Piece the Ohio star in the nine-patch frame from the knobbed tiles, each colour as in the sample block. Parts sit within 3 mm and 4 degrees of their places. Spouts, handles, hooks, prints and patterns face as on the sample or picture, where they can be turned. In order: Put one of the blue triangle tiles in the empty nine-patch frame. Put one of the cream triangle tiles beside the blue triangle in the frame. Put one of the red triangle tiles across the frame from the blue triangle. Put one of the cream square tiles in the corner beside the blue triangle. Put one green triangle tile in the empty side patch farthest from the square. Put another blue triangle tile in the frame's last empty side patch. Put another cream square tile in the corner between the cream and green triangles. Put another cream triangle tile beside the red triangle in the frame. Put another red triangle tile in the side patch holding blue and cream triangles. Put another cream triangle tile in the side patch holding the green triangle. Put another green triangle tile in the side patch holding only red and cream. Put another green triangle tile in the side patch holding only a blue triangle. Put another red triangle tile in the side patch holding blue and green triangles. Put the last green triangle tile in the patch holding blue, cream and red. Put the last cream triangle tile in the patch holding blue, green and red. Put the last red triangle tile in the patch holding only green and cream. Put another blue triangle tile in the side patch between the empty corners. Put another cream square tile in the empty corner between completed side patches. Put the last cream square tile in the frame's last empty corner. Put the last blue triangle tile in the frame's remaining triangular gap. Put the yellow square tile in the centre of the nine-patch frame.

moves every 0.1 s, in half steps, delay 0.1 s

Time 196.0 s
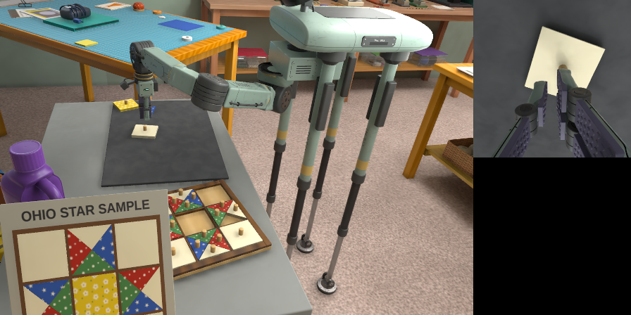C532 R427665572499600500463500593003e491610508

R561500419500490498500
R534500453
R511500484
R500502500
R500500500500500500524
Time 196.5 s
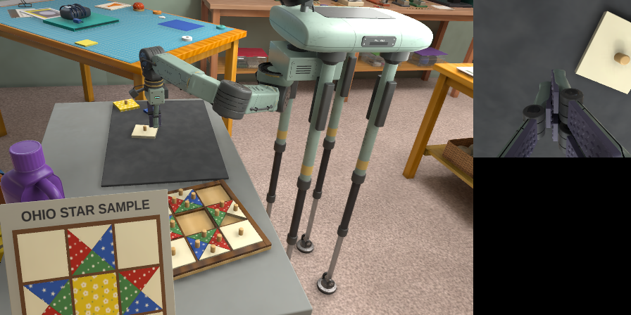C532 R435665561500600500459500591000e503611501

R497500506
R492500511
R482504523498500498500
R474506534
R463510549
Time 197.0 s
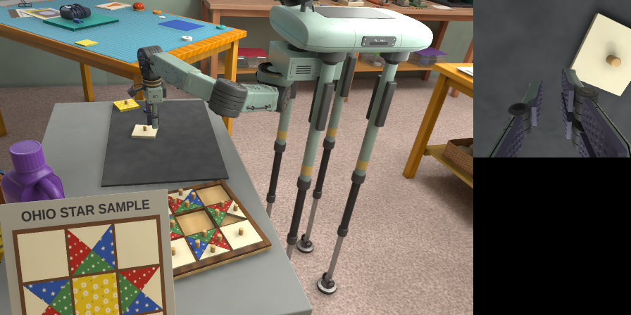C532 R432666566501600500459500591024e497610504

R458514558
R458516558
R466512547
R474508534
R482504523
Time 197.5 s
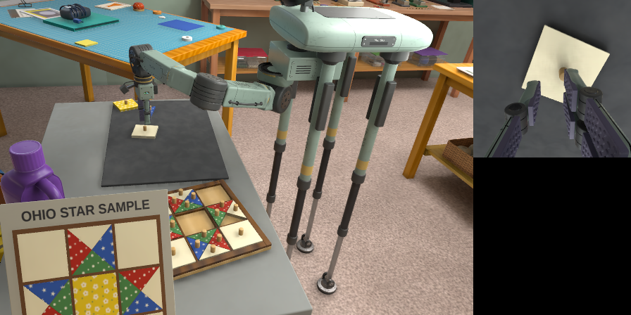C532 R422669579501600500459501591024e484611514

R492502511
hold
hold
hold
R500514500
R500530498
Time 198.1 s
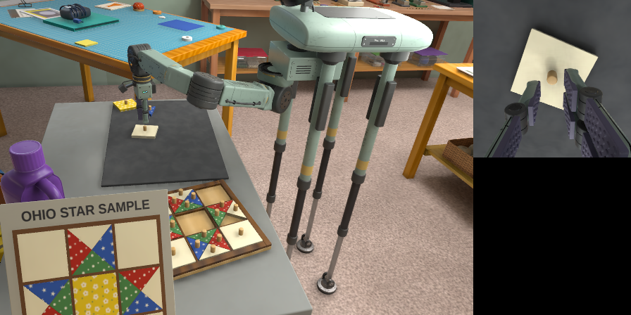C532 R421670580500600500459500591024e483611515

R500536498
R500534498502500502476
R500524500
R500516500500500500500
hold
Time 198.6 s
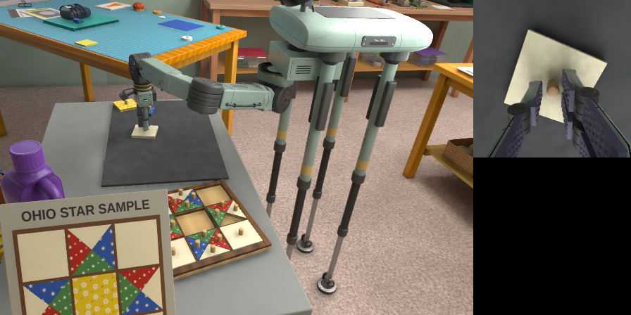C532 R421678580500600500459499591013e483615513

R500504500
hold
hold
R500494500
R500482498
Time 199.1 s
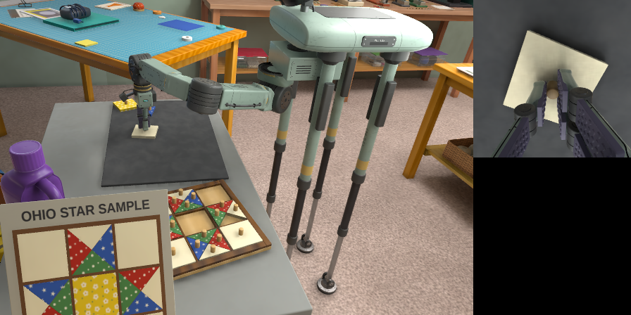C532 R421678580500600500459500591010e483615514

R508462489500498500500
R519452475
R539454450500496500500
R555466428500494500500e574492448
R565478414500490498500
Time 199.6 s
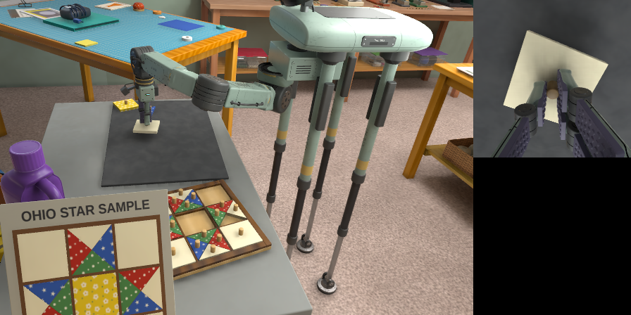C532 R427668573499600500457500590010e494610507

R566488412500490498500
R565494414500490498500
R566496412500488498500
R566500410498488498500
R566500412498490500500
